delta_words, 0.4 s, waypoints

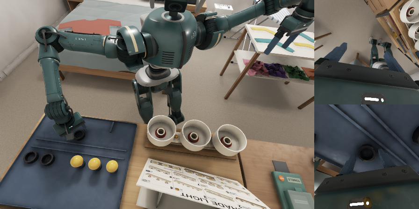R -344 701 312, 1 100 1, -73 1 -68, 68. L 531 335 562, 0 100 0, -89 0 -46, 110. Base. Camera 736, 5 81 58, 100 -7 0

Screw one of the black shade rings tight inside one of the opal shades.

R down 11 tipaway 0 L right 0
